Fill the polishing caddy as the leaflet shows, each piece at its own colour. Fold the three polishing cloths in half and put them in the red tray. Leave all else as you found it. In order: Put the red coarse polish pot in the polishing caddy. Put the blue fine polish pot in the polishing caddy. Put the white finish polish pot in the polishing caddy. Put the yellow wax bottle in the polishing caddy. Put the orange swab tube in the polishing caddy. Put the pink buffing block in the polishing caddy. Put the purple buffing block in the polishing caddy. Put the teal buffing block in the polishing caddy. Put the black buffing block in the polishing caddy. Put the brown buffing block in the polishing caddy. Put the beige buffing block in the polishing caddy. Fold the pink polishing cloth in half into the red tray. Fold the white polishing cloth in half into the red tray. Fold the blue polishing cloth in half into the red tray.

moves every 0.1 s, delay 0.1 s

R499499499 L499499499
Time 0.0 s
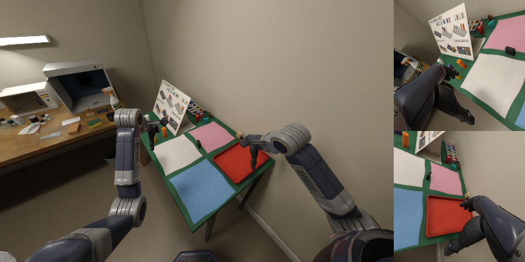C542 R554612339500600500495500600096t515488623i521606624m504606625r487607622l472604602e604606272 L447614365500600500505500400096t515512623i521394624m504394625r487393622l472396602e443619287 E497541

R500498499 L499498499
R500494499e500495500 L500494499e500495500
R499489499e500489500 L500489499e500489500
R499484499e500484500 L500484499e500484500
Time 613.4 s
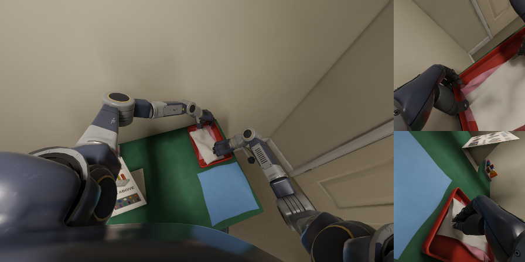C556 R531677329493597523404500471000t514542625i521552626m504546625r487547621l472549610e579624255 L514669375497600508406500466040t515480624i521426625m504426625r487425622l472423609e434579325 E512556

R500500499
hold
hold
hold
R501500496
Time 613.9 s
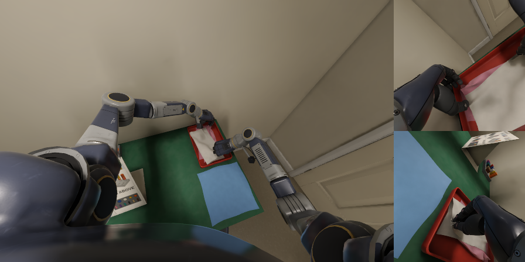C556 R531677329493597523404500471000t514542625i521552626m504546625r487547621l472549610e579624255 L514669375497600508406500466040t515480624i521426625m504426625r487425622l472423609e434579325 E512556

R502500494
R503500493500499500500
R503500494
R502500496
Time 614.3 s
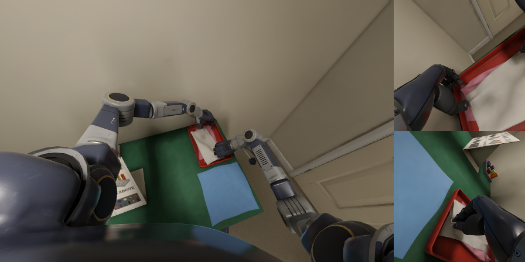C556 R532677327493597523404500471000t514542625i521552626m504546625r487547621l472549610e578624253 L514669375497600508406500466040t515480624i521426625m504426625r487425622l472423609e434579325 E512556

hold
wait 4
R501500499t502514496i499490497m500498499l500501500
R502500500t502508498i499494498m500501500r500503500l500503500
R503499500t501495499i500505499m500512501r500508500l499511501
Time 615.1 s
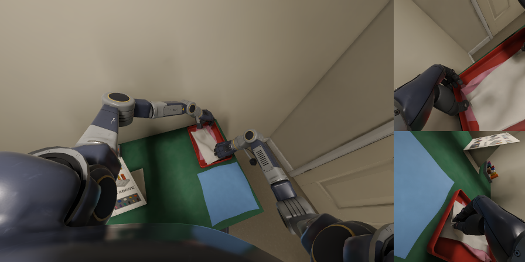C556 R532677327493597523404500470000t514542625i522552626m504546625r487547621l472549610e578625253 L514669375497600508406500466040t515480624i521426625m504426625r487425622l472423609e434579325 E512556

R503499500t501498499i499501499m500506500r500506500l500505500
R503499500t501488499i499509498m500511501r501508500l500509500
R503499500t501494499i499504499m500502500r500504500l501502499
R503499500t500489500i500509500m500510500r500509500l500507499
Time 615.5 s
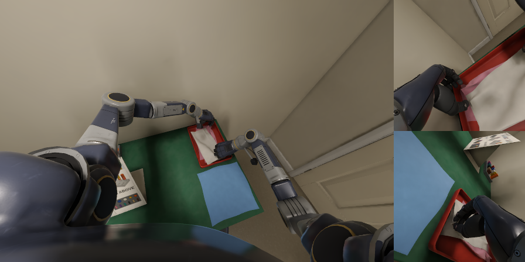C556 R534677327493597523404500471006t515537624i521558625m504557626r488556621l472558610e579624253 L514669375497600508406500466040t515480624i521426625m504426625r487425622l472423609e434579325 E512556

R502499500t500497500i500503500m500504499r500506500
R502498500t500492501i500508501m500510500r500510500l499511500
R503498500t500497500i500503500m500504500r500505500l500506500
R503498500t500493500i500507500m500508500r500508500l501509500
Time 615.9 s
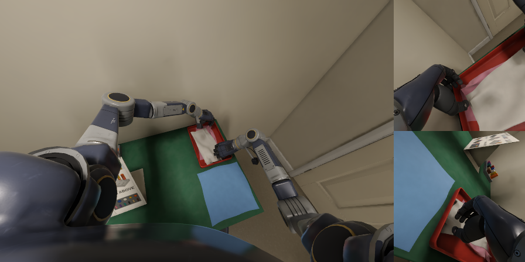C556 R535677327493597523404500471018t515530624i521564625m504563625r488563621l472565609e579624253 L514669375497600508406500466040t515480624i521426625m504426625r487425622l472423609e434579325 E512556

R502497499t500498500i500502500m500502500r500502500l501503500
R502495499t500494500i500506500m500506500r500506500l500506500
R502493500t500497500i500503500m500503500r500503500l500503500
R502491499t500494500i500505500m500505500r500505500l500505500
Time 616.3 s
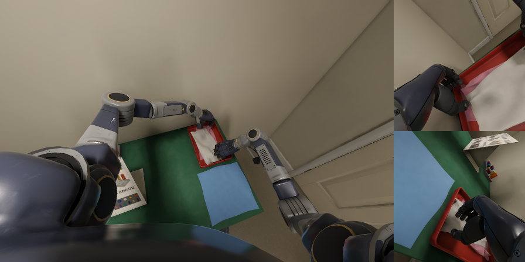C556 R536675328493597523404500471030t515525624i521569625m504569625r488570621l473572609e580624253 L514669375497600508406500466040t515480624i521426625m504426625r487425622l472423609e434579325 E512556

R501489498
R501489498
R500489498
R500493498
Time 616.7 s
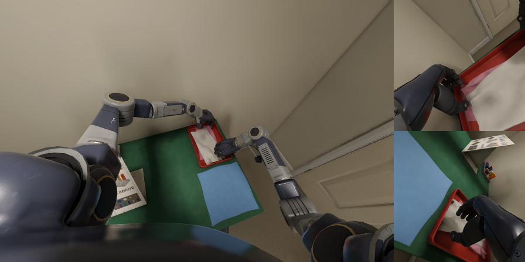C556 R537671328493597523404500471040t515519624i521574625m504574625r487575621l473577609e580624253 L514669375497600508406500466040t515480624i521426625m504426625r487425622l472423609e434579325 E512556

hold
hold
hold
hold
B498498500
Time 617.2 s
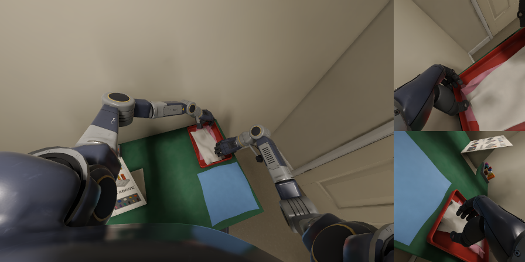C556 R537670327493597523404500471040t515519624i521574625m504574625r487575621l473577609e580624253 L514669375497600508406500466040t515480624i521426625m504426625r487425622l472423609e434579325 E512556

B490493500
L500498498 B479486500
B469480501
B461474501
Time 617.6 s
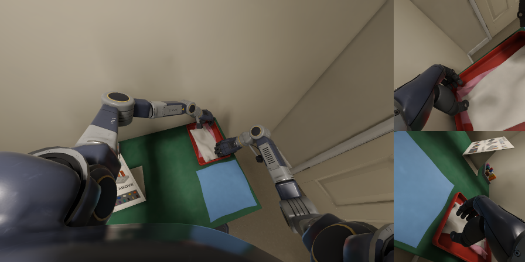C557 R537670326493597522404500471040t515519624i521574625m504574625r487575621l473577609e581624250 L514669373497600507406500466040t515480624i521426625m504426625r487425622l472423609e435579323 E512556

B454469501
B449466501
B448465501
B449466500
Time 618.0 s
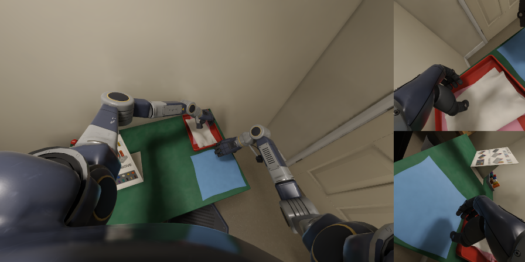C556 R537669327493597523404500471040t515519624i521574625m504574625r487575621l473577609e579624256 L513668374497600508406500466040t515480624i521426625m504426625r487425622l472423609e433579328 E512556

B452468500
B457472501
B464476501
B473482500
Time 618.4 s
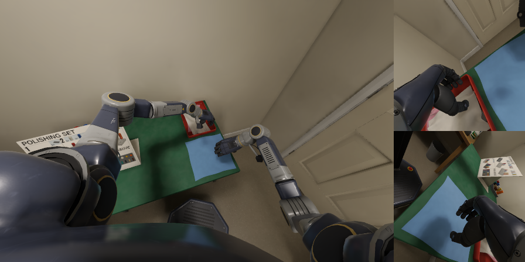C556 R536669328493597523404500471040t515519624i521574625m504574625r487575621l473577609e579624257 L513668375497600508406500466040t515480624i521426625m504426625r487425622l472423609e433579328 E512556

B483489500
hold
hold
hold
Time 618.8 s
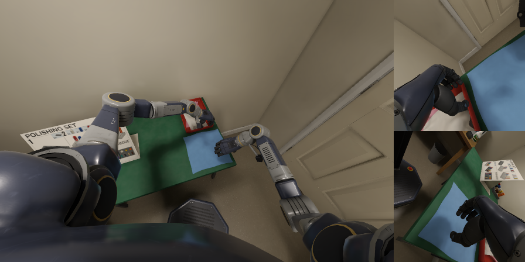C556 R536670328493597523404500471040t515519624i521574625m504574625r487575621l473577609e580624255 L513668376497600508406500466040t515480624i521426625m504426625r487425622l472423609e434580326 E512556

hold
hold
hold
hold
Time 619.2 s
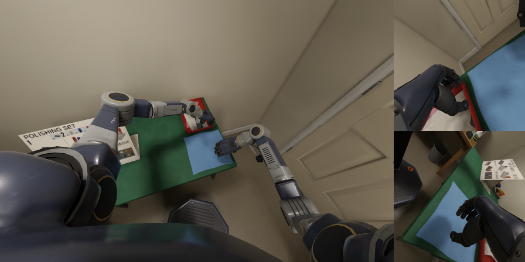C556 R537669327493597523404500471040t515519624i521574625m504574625r487575621l473577609e581624253 L514668374497600508406500466040t515480624i521426625m504426625r487425622l472423609e434579325 E512556

hold
hold
hold
R494499496499500500500 L495499495500501500500t500501500i500499500m500499500r500499500l500499500
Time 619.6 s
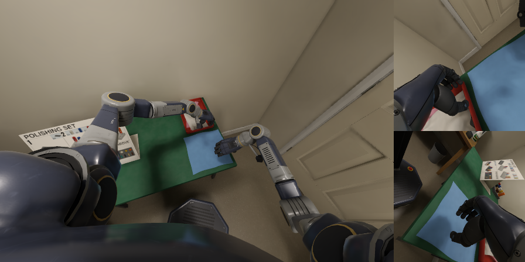C556 R537670327493597523404500471040t515519624i521574625m504574625r487575621l473577609e581624253 L513669375497600508406500466040t515480624i521426625m504426625r487425622l472423609e434579325 E512556

R488499493498500499500 L491499491t500502500i500498500m500498500r500498500l500498500
R484499492498500499500 L489499490499502499500
R483499493498500499500 L488499491499502499500t500503500i500497500m500498500r500498500l500498500
R483500493497500499500 L488500490499502499500i500498500
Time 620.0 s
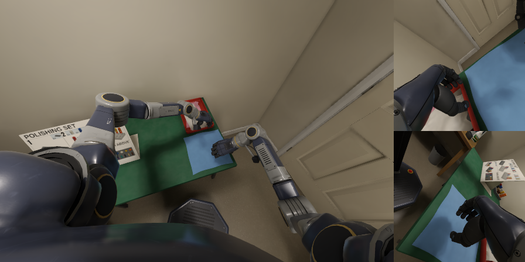C556 R532669325494598520404500471040t515519624i521574625m504574625r487575621l473577609e579624253 L510668372498600507405500468043t515482624i521424625m504424625r487423622l472422609e430579324 E512556

R482500492496500499500 L487500489499503499500t500503500i500497500m500497500r500497500l501497500
R481500491496500499500 L486500489498503499500r500498500
R479500491497500499500 L486500489498503499500t500503500i500497500m500497500r500497500l500497500
R478500491496501499500 L485501488499503499500l500498500
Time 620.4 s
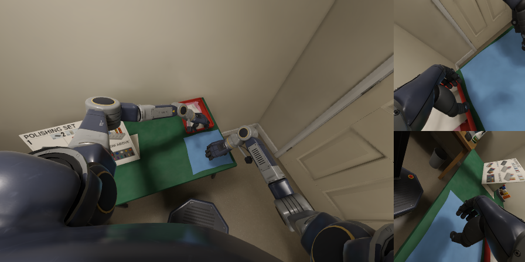C556 R522670321496599514404500471040t515519624i521574625m504574625r487575621l473577609e577625255 L503669367500600505404501472050t515485624i521421625m504421625r487421622l473418609e422581320 E512556

R478500490496501499500 L485501488499503499500t500504500i500497500m500497500r500497500l500497500
R478500490496500498500 L485502488498504499500
R477501490495500498500 L485502489498504499500t500504500i500497500m500496500r500496500l500497500
R478501491495500499500 L485502490498504499500
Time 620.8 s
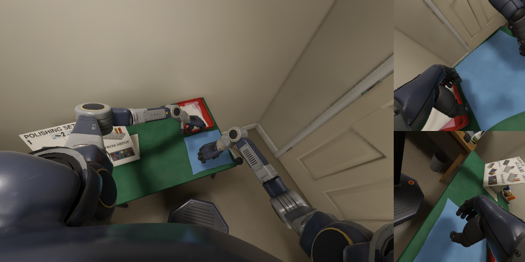C556 R512670317499600507404501471040t515519624i521574625m504574625r487575621l473577609e574624259 L497670362502600503403502477057t515489624i521418625m504418625r487417622l472415609e415584316 E512556

R479501491495500499500 L486503491498504499500t500503500i500497500m500497500r500496500l500497500
R480502491496500499500 L487505492
R481503491497500499500 L488507493499501500500t500503500i500497500m500497500r500497500l501499500
R482507492 L489510493l500498500
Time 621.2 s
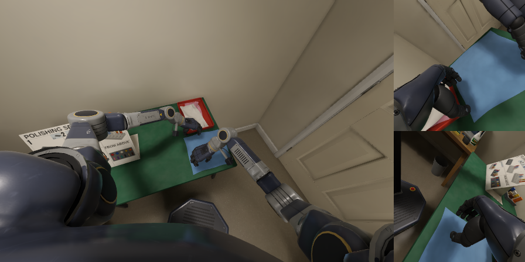C556 R504671314500600501404501471040t515519624i521574625m504574625r487575621l473577609e572624262 L491672359503600501402503481062t515492624i521415625m504415625r487414622l472412609e412586312 E512556

R484511492 L489513494t500503500i500497500m500497500r500498500l500499500
R486514493 L492514495l500498500
R489515494 L495514497r500499500
R494514496 L497513498r500499500
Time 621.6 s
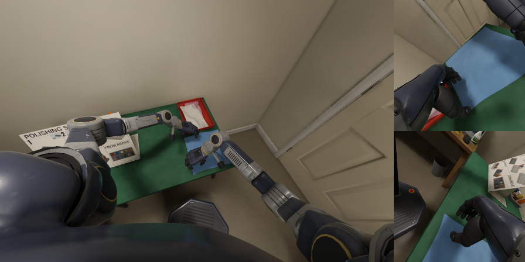C556 R497677311501600500404501471040t515519624i521574625m504574625r487575621l473577609e569624263 L487679357503600500402503481068t515495624i521412625m504412625r487412622l473411609e410591309 E512556

R497513497 L499511498
R499513498 L500510498
R500512499 L501508499
R501507499 L501505499
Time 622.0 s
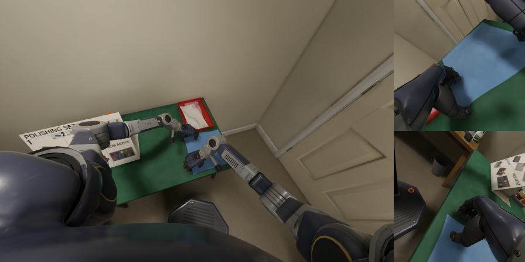C556 R496683310501600500404501471040t515519624i521574625m504574625r487575621l473577609e567625262 L486683357503600500402503481068t515495624i521412625m504412625r487411622l473411609e411594308 E512556

hold
hold
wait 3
R500502499
R500504499500501499500
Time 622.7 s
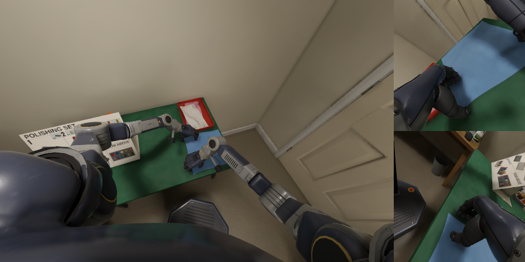C556 R496684310501600500404501471040t515519624i521574625m504574625r487575621l473577609e567625262 L487684357503600500402503481068t515495624i521412625m504412625r487411622l473411609e412595308 E512556

R500504499
hold
hold
R501501499
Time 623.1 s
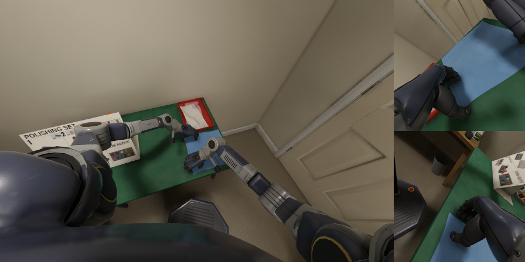C556 R496685311501600500404501472040t515519624i521574625m504574625r487575621l473577609e567625262 L486684357503600500402503481068t515495624i521412625m504412625r487411622l473411609e412595308 E512556

Rm500501500
R501502499t500502500m500499500r500497500l500496500
R502502499t501507499i500497500r500494500l500494500
R503502499t501514497i500494499m500497499
R503501500t502526493i500487497m500493498
R504501500t502526492i500484496m500492498r500498500l500498500
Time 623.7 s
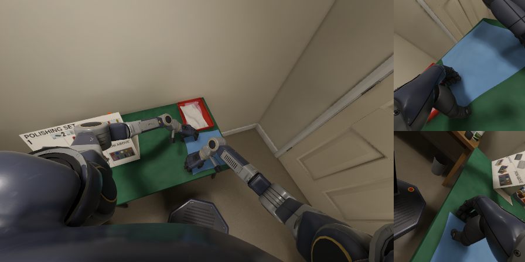C556 R496686311501600500404501472023t516532622i521570625m504571624r488569621l473571609e567625262 L487684357503600500402503481068t515495624i521412625m504412625r487411622l473411609e412595308 E512556

R504501500t503526490i500483496m500491498r500497500l500497500
R503500499t502514495m500493499r500496500l500495500
R503500499t498479508i500507503m500501502r500499500l500499500
R503500500t498478509i500505503m500502503r500499500l500498500 L500499499
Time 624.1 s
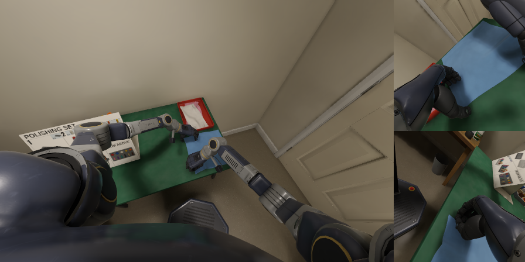C556 R498686311502600500404502472000t517548618i521559623m504563623r488566621l473567609e567625262 L486684357503600500402503481068t515495624i521412625m504412625r487411622l473411609e412594308 E512556

R503501500t498481507m500502502
R503502500t499494502i500502502m500499501r500497500l500497500
R504503500t500502500i500501500m500500501r500494500l500495500
R504503500t501512497i500496499m500497499l500495500
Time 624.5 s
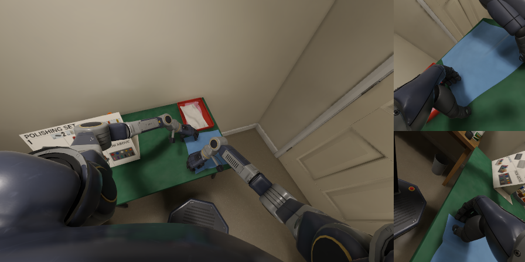C556 R498686311501600500404501472013t515535623i521562625m504564625r488564621l473566609e568625262 L486684357503600500402503481068t515495624i521412625m504412625r487411622l473411609e412595308 E512556

Rt502518494i500492497m500495498
R503503500t501513495i500494498m500495498
Rt499487503i500504501m500499501r500503500l500503500
R502501499i500505502
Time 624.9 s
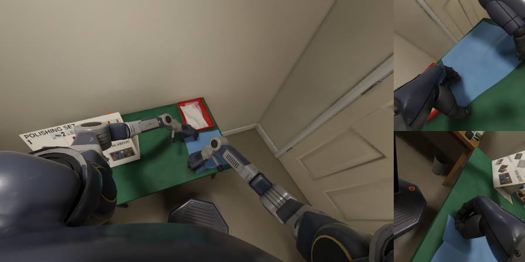C556 R499686311501600500404501472000t516546620i521558623m504560624r488560621l473562609e568625262 L487684357503600500402503481068t515495624i521412625m504412625r487411622l473411609e412595308 E512556

R500499499500500500500i500505503
R500500499t499492502i500505502
Rt499493502m500502501
Ri500505501m500501500
hold
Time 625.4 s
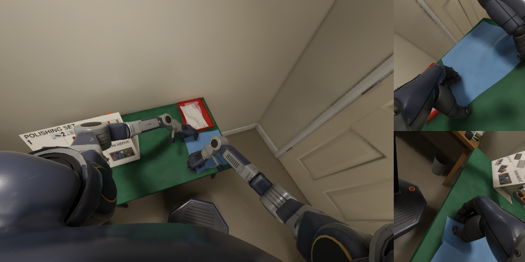C556 R499685312501600500404501472013t515533624i521561625m504562625r488563621l473565609e568625262 L486684357503600500402503481068t515495624i521412625m504412625r487411622l473411609e412595308 E512556

Rt499494501i500504501
R500499499i500504501
R500497498500501501500t499493501i500505501r500501500l500501500
R500497498t500495501i500503500
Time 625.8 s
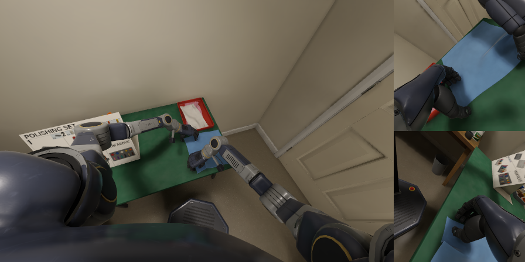C556 R499685311501600500404501472020t515529625i521565626m504563625r488563621l473565609e568625262 L486684357503600500402503481068t515495624i521412625m504412625r487411622l473411609e412595308 E512556

R501497499t500498500m500504500r500504500l500504500
Rt501500499i500500499
R502498500t500498499i500503499m500506500r500506500l500506500
R503499500
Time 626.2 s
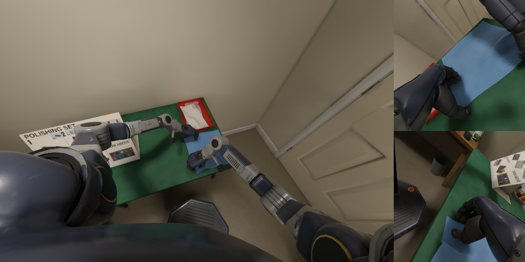C556 R499684311500600500404500473025t515526624i521567625m504566625r487567621l473568609e568625261 L486684357503600500402503481068t515495624i521412625m504412625r487411622l473411609e412595308 E512556

R504500500t500495500i500505500m500505500r500505500l500505500
R505500500t500495500i500505500m500505500r500505500l500505500
R505499500
Rr500502500
